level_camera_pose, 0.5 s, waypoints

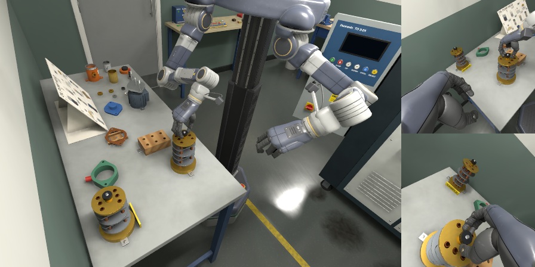R -20 595 676, 0 100 -1, -76 0 -65, 25, tips 13 26 124, 24 67 125, 6 66 125, -10 42 56, -22 42 51. L 247 463 483, -8 94 33, 97 0 24, 28, tips 15 -25 125, 24 -68 126, 6 -69 126, -10 -40 66, -22 -39 60. Base. Camera 1613, 5 66 75, 100 -8 0
R495649419500600499424500435025t500500500i500500500m500500500r500500500l500500500 L562616371492594533597500524028t500500500i500500500m500500500r500500500l500500500 B500500500

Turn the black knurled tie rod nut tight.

R495649419500600500507500400033t501495500i500504500m500505500r500499508l500498505
